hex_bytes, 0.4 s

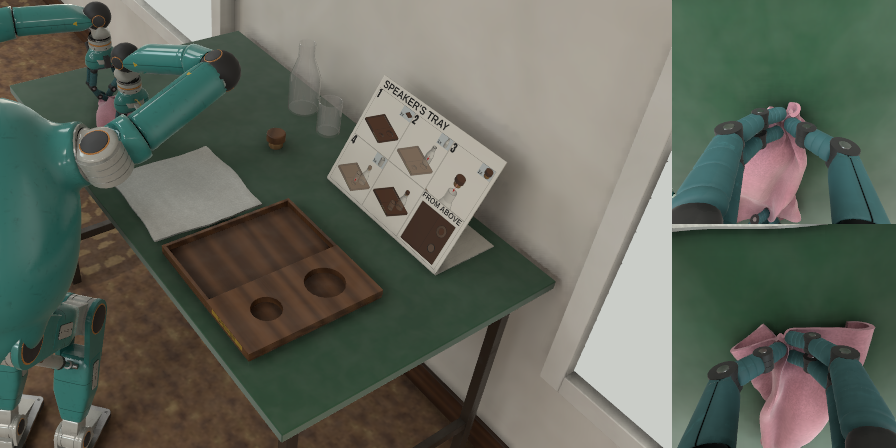R -422 1189 1717, 3 100 2, -82 3 -58, 0, tips 0 -6 141, 12 9 144, -12 9 144. L -540 1178 1900, 0 100 0, 80 0 60, 0, tips 0 9 143, 12 -5 145, -12 -7 145. Base. Camera 1208, 6 64 76, 100 -9 0

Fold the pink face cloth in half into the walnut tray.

8097FF6B2800800800FFF8008177F38007EA7F38007DD7F58077FC6AD800800800FFF800800800800800800800800800800800800
